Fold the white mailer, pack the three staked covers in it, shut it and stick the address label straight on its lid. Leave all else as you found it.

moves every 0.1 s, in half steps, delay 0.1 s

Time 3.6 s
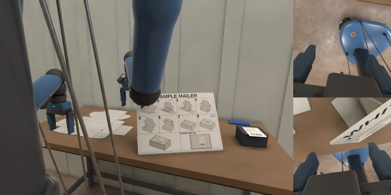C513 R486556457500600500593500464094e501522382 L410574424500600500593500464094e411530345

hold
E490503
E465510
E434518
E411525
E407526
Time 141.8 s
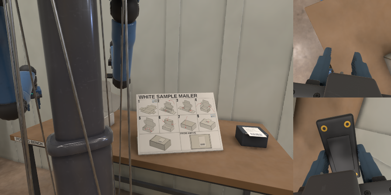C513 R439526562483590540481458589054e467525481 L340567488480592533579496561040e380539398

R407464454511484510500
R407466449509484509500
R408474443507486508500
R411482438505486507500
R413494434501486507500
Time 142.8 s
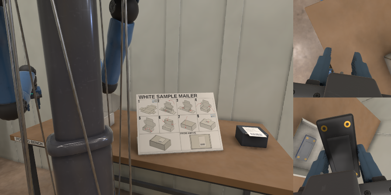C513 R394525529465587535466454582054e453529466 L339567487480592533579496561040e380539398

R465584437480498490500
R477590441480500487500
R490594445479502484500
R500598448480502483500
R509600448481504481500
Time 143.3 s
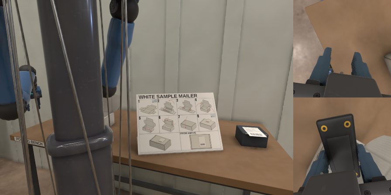C513 R387549513477596518462474589054e454532458 L339567487480592533579496561040e380539398

R517598450482504479500
R523596451482504477500
R526588455485506481500
R517552471490504488500
R508516489
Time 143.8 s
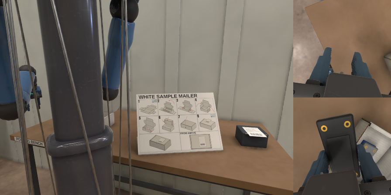C513 R393576499496600503463496593054e457535451 L339567487480592533579496561040e380539398

hold
hold
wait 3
L498500499
hold
hold
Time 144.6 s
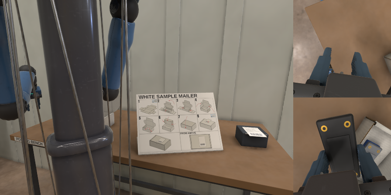C513 R393576499496600502463497593054e457535451 L339567487480592533579496561040e380539398

hold
B501502498
B502507489
B504514477
B507520465
B509527454
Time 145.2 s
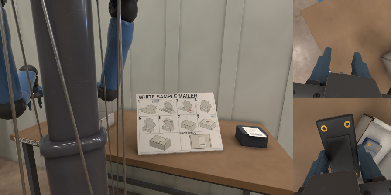C513 R394576501496600503468496595054e456535450 L340567492481592534582496557040e377539400

B511532444
B513537436
B515540431
B515542427
B516542424
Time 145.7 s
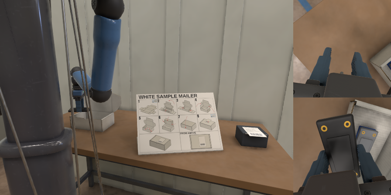C513 R401576508497600503493496600054e448535443 L346567514491592538594496534040e357539416

B516542424
B516541427
B514539432
B512536438
B510531446
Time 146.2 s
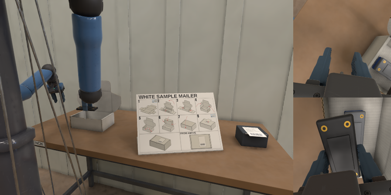C513 R409576514498600504518497598054e440535440 L357567533500592538599496510040e346539434

B509525455
B507519467
B504512478
B501505490
hold
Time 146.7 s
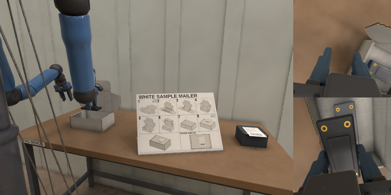C513 R414576517499600504531497595054e434535438 L366568542506592538600496496040e340539447

hold
R490530521496500499500
R479566543493498497500
R482586539
R490590521498500500500
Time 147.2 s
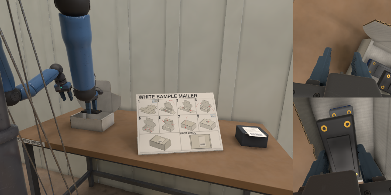C513 R412585521500600501530499595054e432533443 L366567541505592538600496496040e340539447

R497572505500500500500
R502544498502500500518
R501520496
hold
R500500500
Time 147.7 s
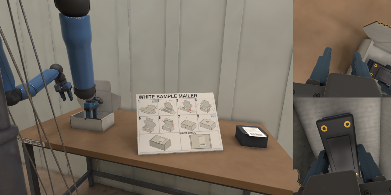C513 R411599523500600500530500595054e431531446 L366567541505592538600496496040e340539447

hold
hold
hold
hold
hold
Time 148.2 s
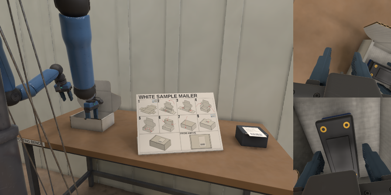C513 R411599523500600500530500595072e431532446 L366567541505592538600496496040e340539447

hold
hold
R498468500 L497496513496510489460
R500436500 L495494524491520477500
R500424500 L492492528488524474500
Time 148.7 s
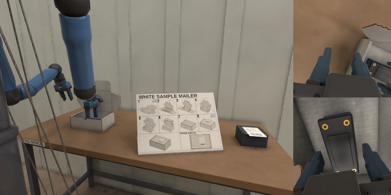C513 R411594523500600501530499595072e431532445 L365567543513593536599490491038e340539448

R500428500500502502460 L493494526488524474500
R502438500505512505460 L493494526488524474500
R504450499510524510460 L496496528488524472500
R506456499513530512460 L496494528490524472500
R506456499513532512460 L498494527490524473500
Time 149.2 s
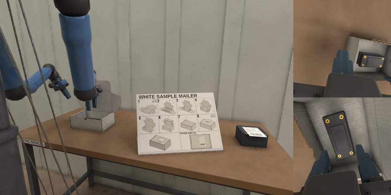C513 R412577523495600507542496591043e432533443 L364566551543588519589463472000e337536461

R504456499513532512465 L500496527490524473500
R505456503515532511500 L500496527491522475500
R507456505515530513500 L499498516495514485500
R507456505515530513500
R507456503515532511500
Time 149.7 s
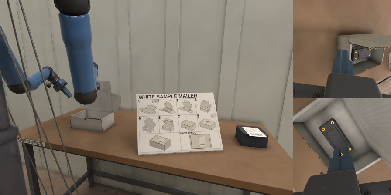C513 R413565524488597523568491573000e435535437 L364565557562579503573444461000e333530476

R507454503515532511500
R505454505515530511500
R506456509513530512500
R506456511515530511500
R509456512515530511500
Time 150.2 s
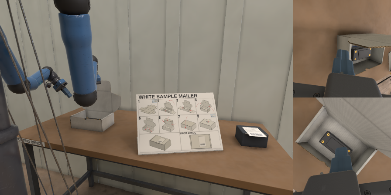C513 R415553525487591540587491548000e436537433 L364565556561579503573445461000e333530476

R509456512515530511500
R509454514515530513500 L500498500
R509456514515530513500
R512456516515532511500
R511456520515532511500
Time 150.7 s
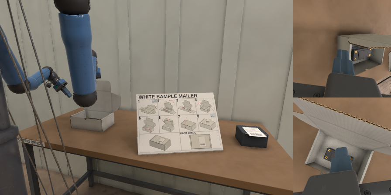C513 R418540529491583555598497520000e436537432 L364565557561579503573445461000e333530476

R511460524515530511500
R514462528517530511500
R517464529517530511500
R519468531515530511500
R520476535515530511500
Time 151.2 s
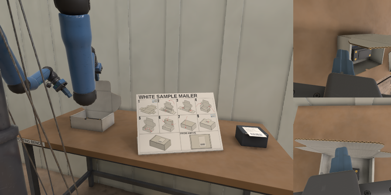C513 R422529537502573569599508488000e435536436 L364565557561579503574445461000e333530476

R521484539517532511500
R521490539515528511500
R513496524510516506500
R506498507504506501500
hold
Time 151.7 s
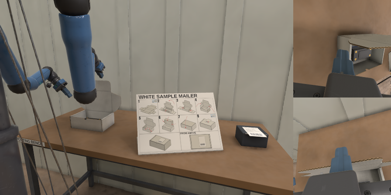C513 R426527545511566575594517470000e434535438 L364565557561579503574445461000e333530476

hold
hold
hold
L502500500
R500502498
L502500500
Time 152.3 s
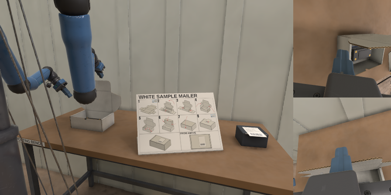C513 R426527545511566575594517471000e434535437 L364565557561579503573445461000e333530476

hold
R502498500
L500500500
R500510502
R499532506498502500500
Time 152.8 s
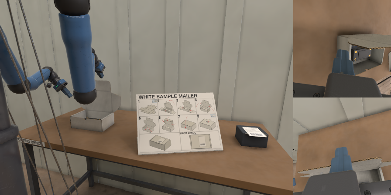C513 R427527545511565575594517471000e434535437 L364565557561579503574445461000e333530476

R496538501
R492524483
R490514472
R493516475
R496514482
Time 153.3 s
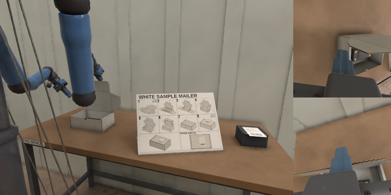C513 R425533541512566574594517470000e435537432 L364565556561579503573445461000e333530476

R497512486
R494512483
R493514475
R491512469
R492516471
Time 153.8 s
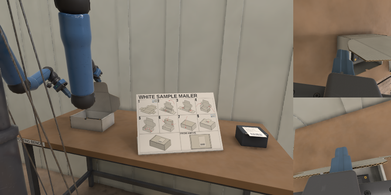C513 R423536536512566574594517470000e435538427 L364565557561579503573445461000e333530476

R492524473
R493538469
R495552475
R499564486
R502562498
